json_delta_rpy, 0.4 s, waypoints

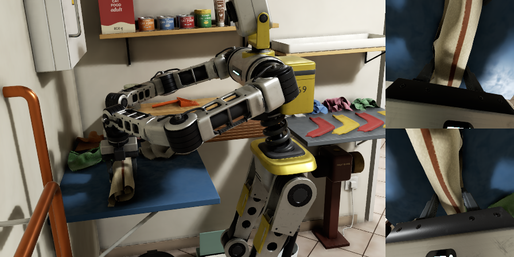R 507 -92 62, 0 0 -100, 100 1 0, 54. L 504 44 62, 0 -14 -99, -100 -2 1, 64. Base. Camera 418 1219 588, -12 -94 -31, -99 14 -5

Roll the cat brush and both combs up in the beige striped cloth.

{"right": {"position": {"x": 18.1, "y": 0.0, "z": -12.7}, "rotation": {"roll": 0.1, "pitch": -0.1, "yaw": -0.1}, "grip": 0.48}, "left": {"position": {"x": 17.9, "y": -0.3, "z": -13.0}, "rotation": {"roll": 0.0, "pitch": -0.1, "yaw": 0.0}, "grip": 0.56}, "base": {"forward": 0.1, "left": 0.0, "turn_left": 0.0}}
